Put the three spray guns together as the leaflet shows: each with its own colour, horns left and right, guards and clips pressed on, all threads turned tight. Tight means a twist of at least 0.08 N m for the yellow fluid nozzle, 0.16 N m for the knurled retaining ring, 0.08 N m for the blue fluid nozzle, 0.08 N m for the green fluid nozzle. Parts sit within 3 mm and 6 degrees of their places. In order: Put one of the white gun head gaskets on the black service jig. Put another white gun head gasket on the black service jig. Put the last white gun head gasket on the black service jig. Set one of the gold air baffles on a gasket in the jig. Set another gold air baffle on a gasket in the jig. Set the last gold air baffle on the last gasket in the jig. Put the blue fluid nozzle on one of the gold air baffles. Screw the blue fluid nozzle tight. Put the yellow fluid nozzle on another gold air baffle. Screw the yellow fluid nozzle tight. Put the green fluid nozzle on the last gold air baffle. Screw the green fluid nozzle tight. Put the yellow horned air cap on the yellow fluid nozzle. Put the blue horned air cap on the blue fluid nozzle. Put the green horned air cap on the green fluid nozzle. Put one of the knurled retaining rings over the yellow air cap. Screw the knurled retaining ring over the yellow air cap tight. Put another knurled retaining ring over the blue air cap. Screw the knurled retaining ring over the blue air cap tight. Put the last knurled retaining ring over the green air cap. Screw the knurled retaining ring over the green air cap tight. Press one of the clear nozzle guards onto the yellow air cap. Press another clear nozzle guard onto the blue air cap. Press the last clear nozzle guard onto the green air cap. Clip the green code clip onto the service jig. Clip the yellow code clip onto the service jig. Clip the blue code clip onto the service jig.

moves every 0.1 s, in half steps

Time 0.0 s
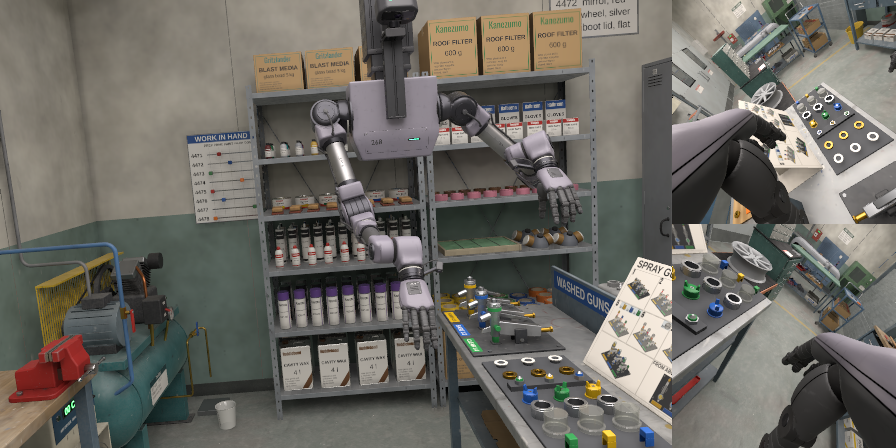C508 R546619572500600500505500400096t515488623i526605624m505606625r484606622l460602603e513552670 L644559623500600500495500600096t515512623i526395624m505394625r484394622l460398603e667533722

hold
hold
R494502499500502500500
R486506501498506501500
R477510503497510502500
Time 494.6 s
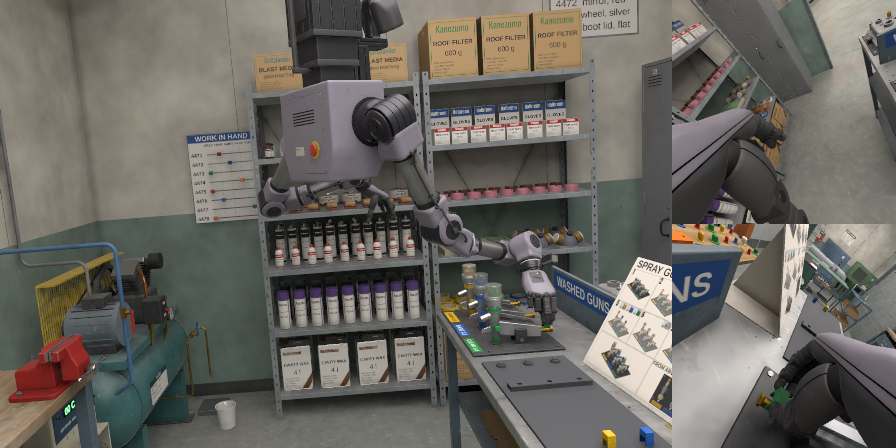C508 R640632627500600500500500400015t515532624i522562625m505562625r488543556l472540551e568560623 L537569766500600500414500448096t515512623i526395624m505394625r484394622l460398603e438543740

R500510500
R500510500
R500510500
R500510500
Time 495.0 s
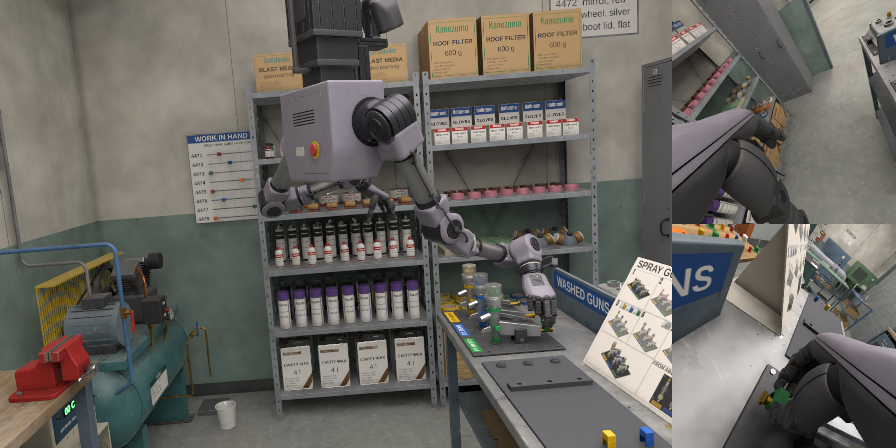C508 R640635627500600500500500400015t515532624i522562625m505562625r488543556l472540551e569560623 L537569766500600500414500448096t515512623i526395624m505394625r484394622l460398603e438543740

R500510500
R500512500
R500512500
R499514498
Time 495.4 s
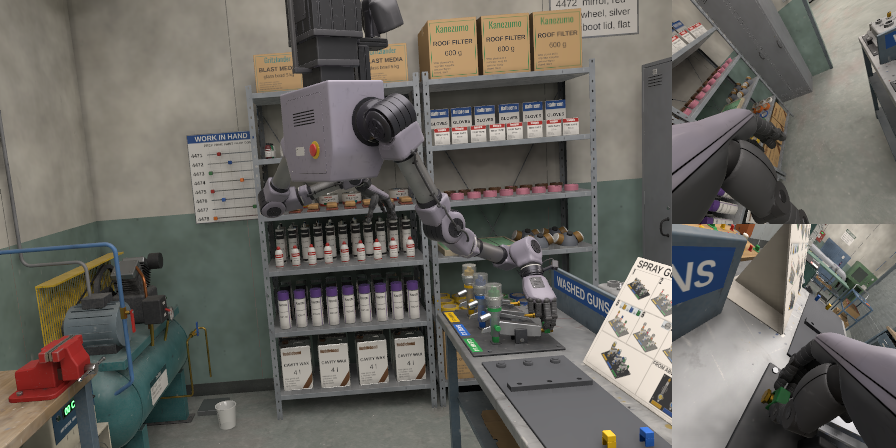C508 R640636627500600500500500400015t515532624i522562625m505562624r488543556l472540551e570559623 L537569766500600500414500448096t515512623i526395624m505394625r484394622l460398603e438543740

R497518500
R497522500
R496524501m500484493
R498500501500500500500
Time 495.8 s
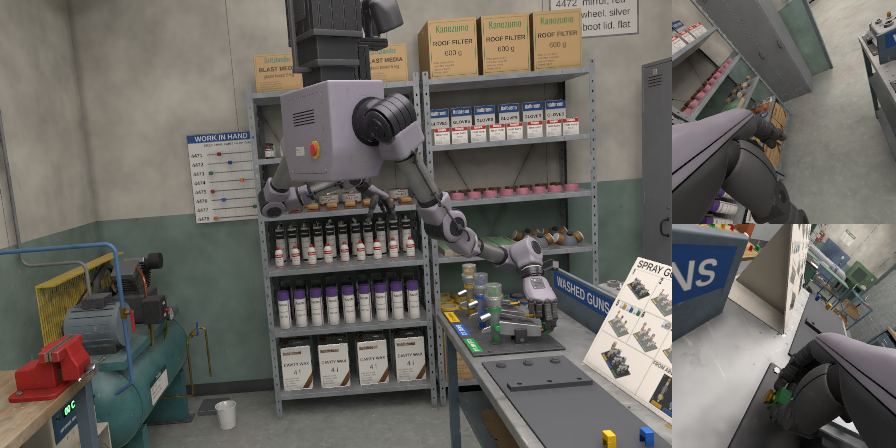C508 R640637627500600499500499400015t514532624i522561625m505561624r488543556l472540551e571558624 L537569766500600500414500448096t515512623i526395624m505394625r484394622l460398603e438543740

R496500501
hold
hold
hold
hold
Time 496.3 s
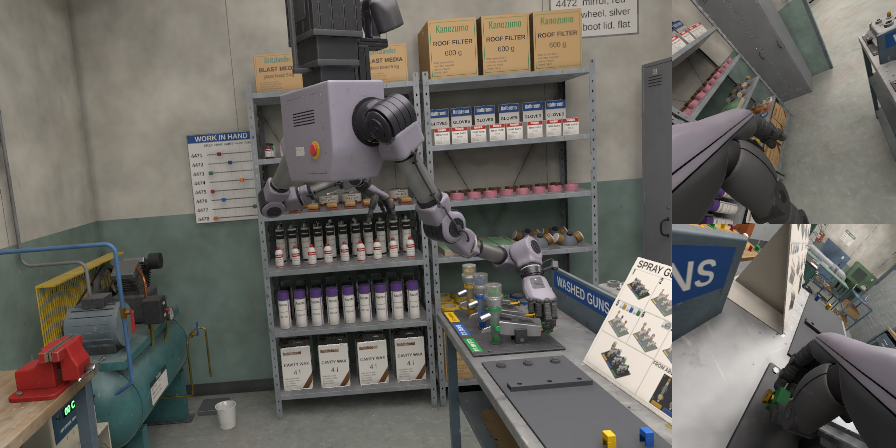C508 R640636627500600499500499400015t515532624i522562625m505562625r488543556l472540551e570559624 L537569766500600500414500448096t515512623i526395624m505394625r484394622l460398603e438543740

Rt503530487i499485494m500484493
R497502500t501515495i499493498m500492497
Rt501500500i500500501m500499500
R497502500t500499500i500501500m500501500
hold
Rt500500499i500501500m500501500
R498498501t500499500i500501500m500501500
R500490500t500495500i501505500m500506500r500500501l500500501
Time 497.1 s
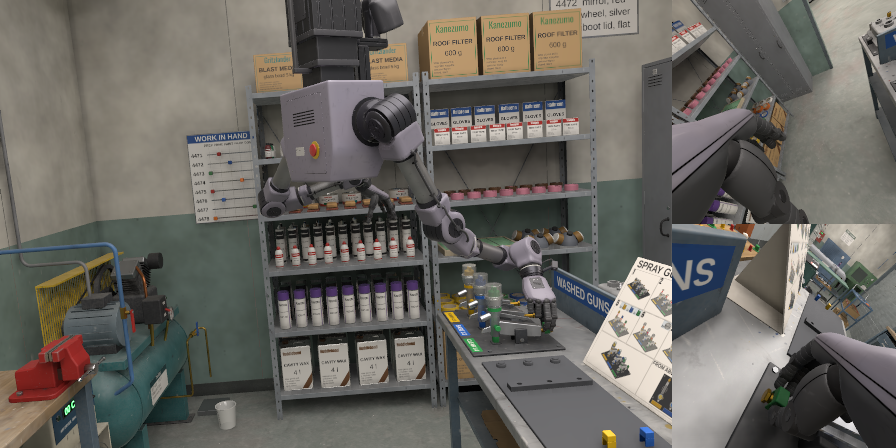C508 R640636627500600499500499400020t515529624i522564626m505564625r488543556l472540551e570559623 L537569766500600500414500448096t515512623i526395624m505394625r484394622l460398603e438543740

R500482500t500492500i501507499m500508500r500499505l500499504
R500468500t500494500i501506500m500506500
R499454498t500497500r500499505l500499505
R500438500r500499505l500499504
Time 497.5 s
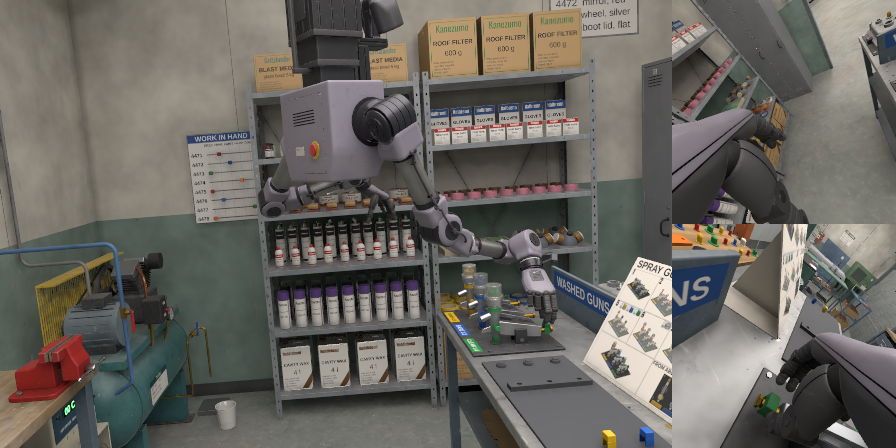C508 R640630627500600500500500400034t515522624i523571625m505571625r488542561l473539555e567561622 L537569766500600500414500448096t515512623i526395624m505394625r484394622l460398603e438543740

R500430500r500499505l500499504
R500454500t500501500r500499504l500499503
R500486500
hold
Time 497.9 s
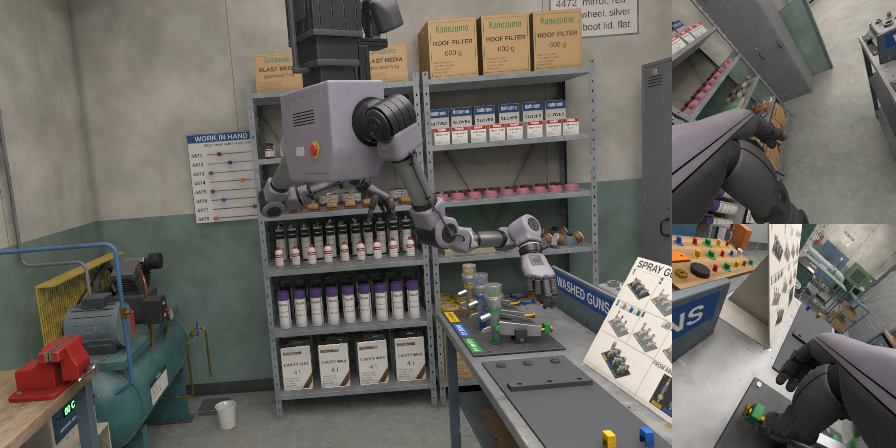C508 R640620627500600499500499400033t515523624i523571625m505571625r489540566l473538559e565562622 L537569766500600500414500448096t515512623i526395624m505394625r484394622l460398603e438543740

hold
R500502500 L500502500
R500512500e500510500 L500512500e499510498
R500528500e500526500 L500526500e500526500
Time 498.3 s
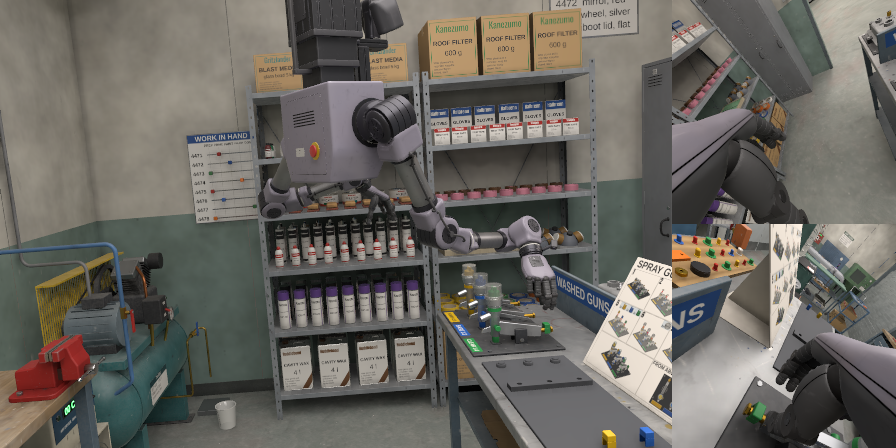C508 R640622627500600499500499400033t515523624i523571625m505571625r489540566l473538560e565562622 L537571766500600500414500449096t515512623i526395624m505394625r484394622l460398603e438544740

R500540500e500538500 L500540500e500540500
R500540500e500542500 L500542500e500542500
R500532500e500536500 L500532500e500534503
R500518500e500522500 L500516500e500518503
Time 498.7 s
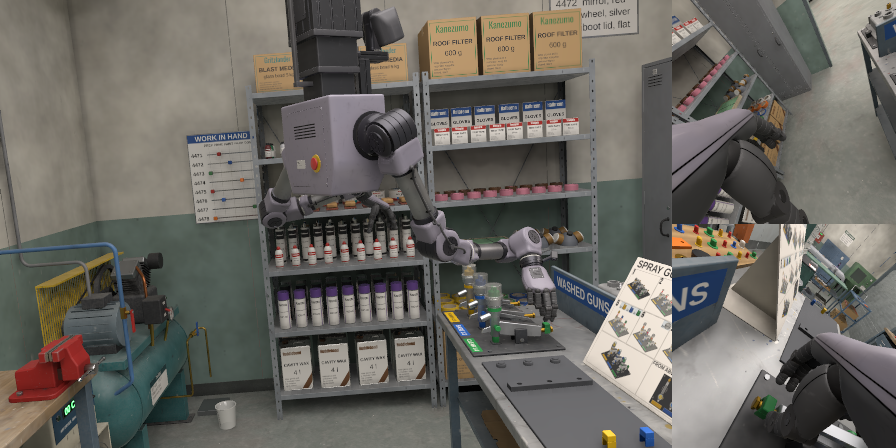C508 R640630627500600499500499400033t515523624i523571625m505571625r489540566l473538560e565571622 L537579766500600500414500448096t515512623i526395624m505394625r484394622l460398603e438553740

hold
L500500500
hold
hold
R496494478501500502500t500499500i500499500
